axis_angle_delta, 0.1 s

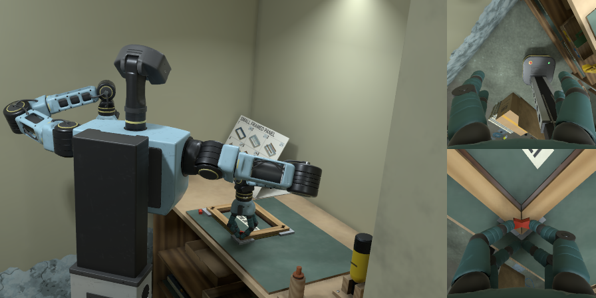R 319 -290 44, 1 -1 -100, -4 -100 1, 19, tips 19 -17 131, 19 18 131, -19 8 128, -19 -8 128. L 333 240 280, 0 0 -100, 0 -100 0, 112, tips 19 66 131, 19 -66 131, -19 -66 131, -19 66 131. Base. Camera -1313 -617 886, 92 23 -30, 26 -96 6

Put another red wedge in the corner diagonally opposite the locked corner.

right position: 0.0 0.1 -0.3; gripper: 0.5; thumb: 0.0 0.7 -0.2; index: 0.0 -1.2 -0.4; middle: 0.0 0.0 0.0; ring: 0.0 0.0 0.0
left position: 0.0 0.0 0.0; rotation: -0.35 0.94 -0.01 0.1
base: 0.0 0.0 0.0
